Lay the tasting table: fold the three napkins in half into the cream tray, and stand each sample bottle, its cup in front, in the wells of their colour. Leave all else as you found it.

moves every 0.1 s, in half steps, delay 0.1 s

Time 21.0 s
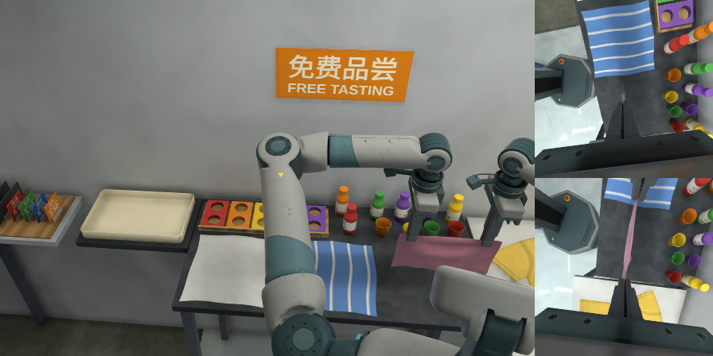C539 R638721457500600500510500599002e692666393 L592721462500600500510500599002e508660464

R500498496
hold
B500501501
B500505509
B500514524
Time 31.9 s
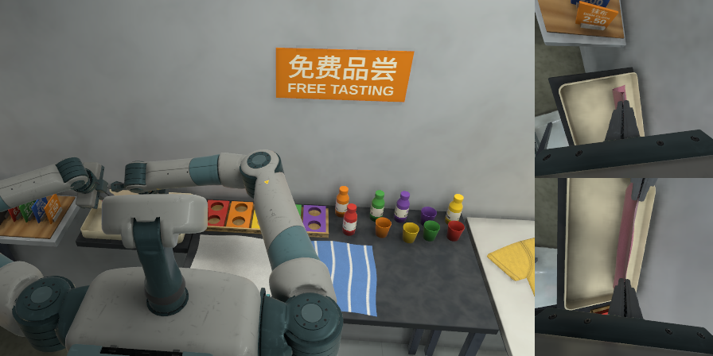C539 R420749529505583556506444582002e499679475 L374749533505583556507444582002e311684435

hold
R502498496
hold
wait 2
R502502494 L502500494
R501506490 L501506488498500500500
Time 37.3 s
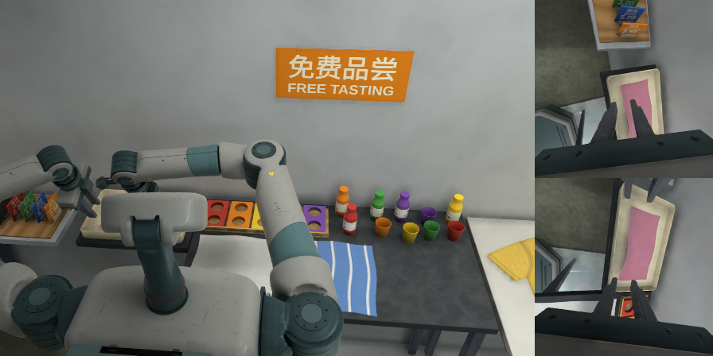C539 R417737503503593538507462592031e500672475 L372737507503593537508463592031e306679427

hold
R514498493498500500500 L514500493
R529500488496502500503 L529502488498500500503
R561504477492502500500 L561504477492500500500e524488543
R588508465488502503500 L588508467488500501503
R610512458484500503500 L608510460486502503500
R620512455482500503504 L618512455484502503500
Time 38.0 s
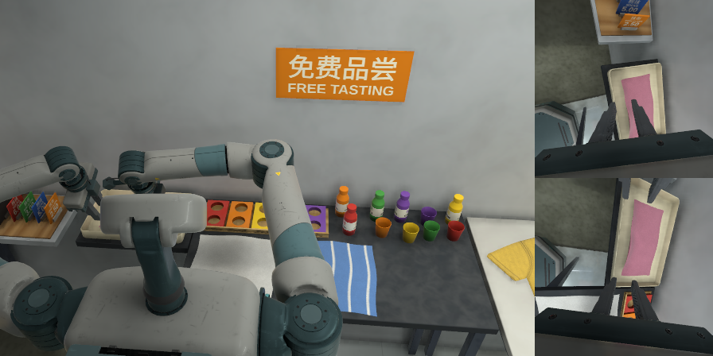C539 R424738501503594535508465593034e507672476 L378738505503594535508465593036e309678431

R622514453482500501500 L620512455484502503500
R621514451482502501500 L620514453482500501504
R621514451482502501500 L622512453482500501500
R623514451482502501504 L622512453482500501503e589486595
R623514451482502501500 L624512453484502501500e597484593
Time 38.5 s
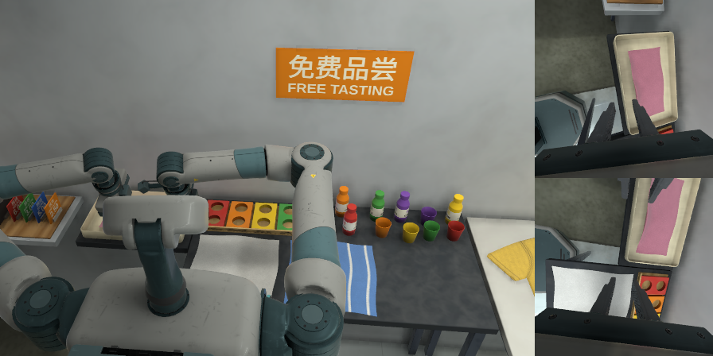C539 R446741493502597525509475596038e530676477 L401741497502597524508475597040e321675449

R623514451482502499500 L622512453484502501500
R621514449482500499500 L622512453484502501500
R621512451482500499505 L622512453482502501504
R621512451482500501500 L622512453482502501500
R621514451482502501503 L622514453482502501503
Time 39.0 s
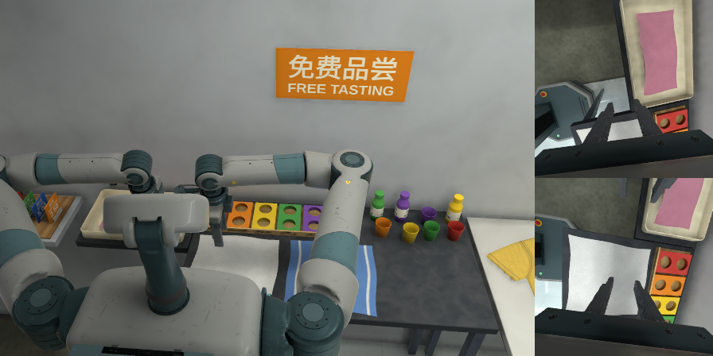C539 R472744483501599513509487599047e558679471 L426743488501599513510487599047e344673469

R621520451482502501500 L619520451482502501500
R616528453482502501500 L616528455482500501500
R598538460484502501500 L596538461486500501500
R574550470 L575550472e580532534
R547560479 L547560479e553538521
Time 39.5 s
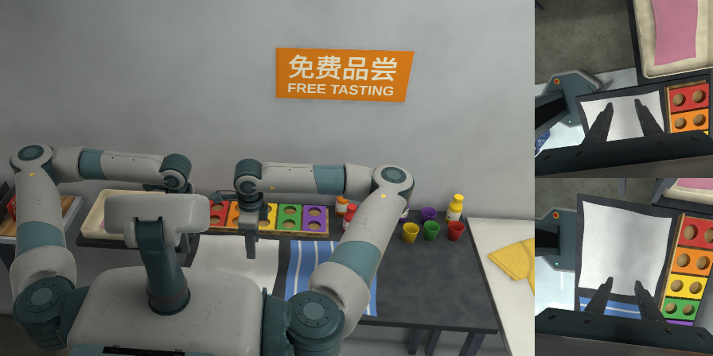C539 R492748476500600503510497599050e575684463 L446748481500600502510498599050e361676478

R525566489 L525566489e533540512
R512572493 L512572493e516546507
R504570496 L504570496
R502560496 L502560498
R500544498 L500544498
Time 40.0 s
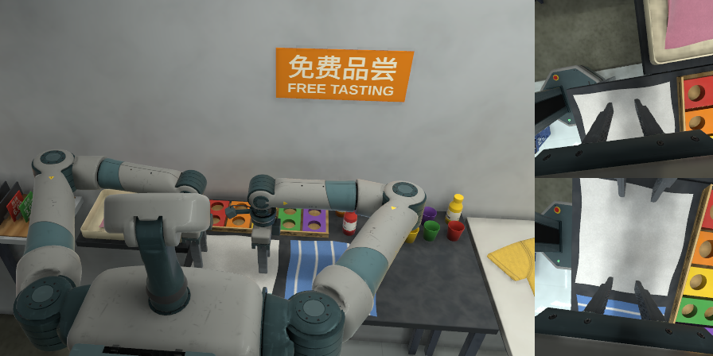C539 R498760474500600500511500599050e581692459 L452760479500600500510500599050e368683481

R500530498 L500530498
R500520498 L500520498500500500500
R498512498 L500512498
R498508498 L500508498
hold
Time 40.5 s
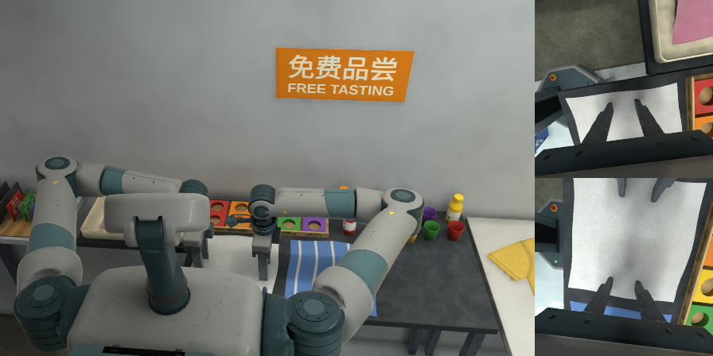C539 R498767473500600500511500599050e581696459 L452767479500600500510500599050e369687481

hold
hold
R500506498500500500493 L500504498500500500493
hold
hold
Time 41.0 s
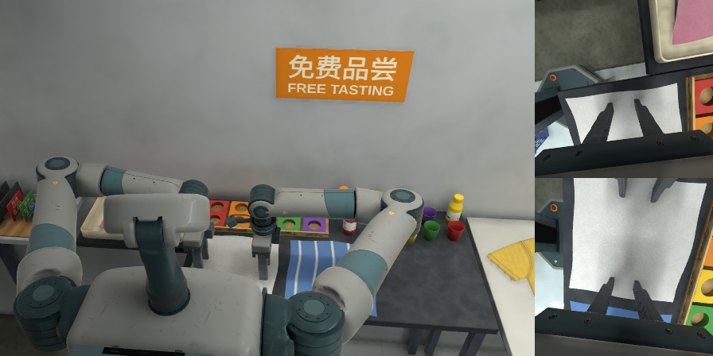C539 R498767473500600500511500599044e581696459 L452767479500600500510500599043e369687481

hold
R500506500500500500492 L500504500500500500493
hold
hold
hold
R500506500500500500493 L498504500500500500493
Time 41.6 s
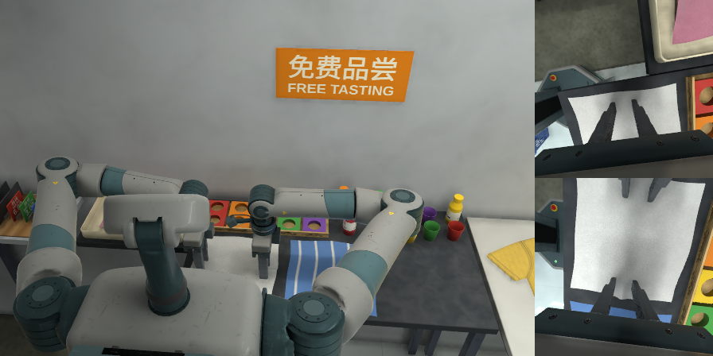C539 R498767473500600500511500599036e581696459 L452767479500600500511500599037e369687481

hold
L498504498500500500497
hold
R500506498500500500492 L498504498500500500495
hold
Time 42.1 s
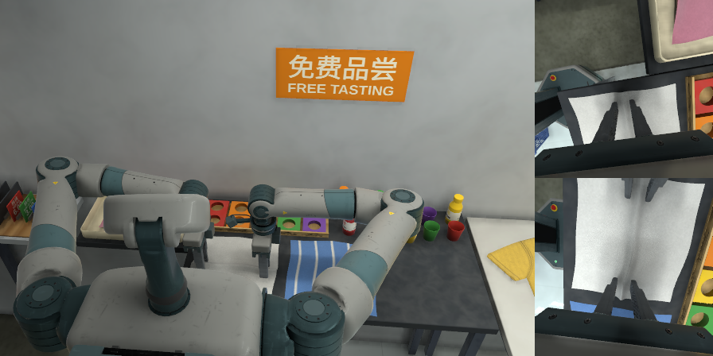C539 R498767473500600500511500599023e581696459 L452767479500600500511500599023e369687481

L500504498500500500497
hold
R500506498500500500492 L500504498500500500495
hold
L498504500500500500497
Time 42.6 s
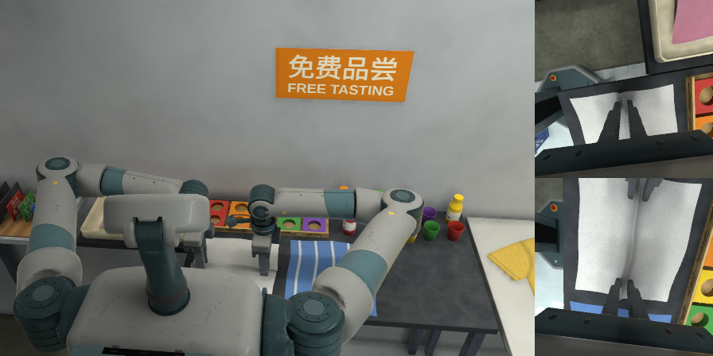C539 R498767473500600500510500599015e581696459 L452767479500600500511500599016e369687481

hold
R500506498500500500494 L498504500500500500496
hold
R500506498500500500497 L498504498500500500497
hold
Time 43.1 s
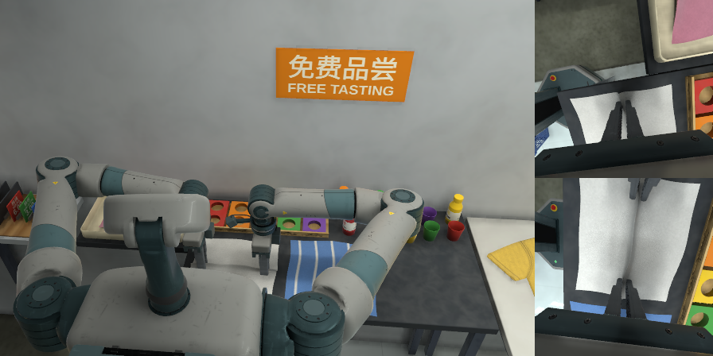C539 R498767473500600500510500599003e581696459 L452767479500600500511500599004e369687481

R500506500500500500495 L498504498500500500495
hold
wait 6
R500498500 L498498498
R500490500 L498490498
R500472500 L498470498
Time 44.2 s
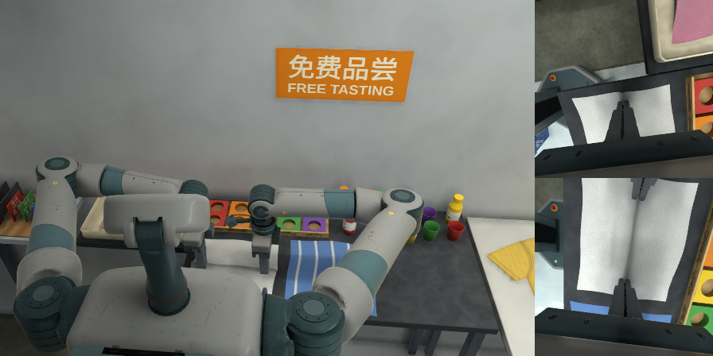C539 R498767473500600500510500599002e581696459 L452767479500600500511500599002e369687481

R500450498e500462504 L500450498
R500428496e502454504 L500428498
R500416496e502446504 L500418496
R500410498e498446504 L500412498
R500408498e498442502 L500408498e500462498
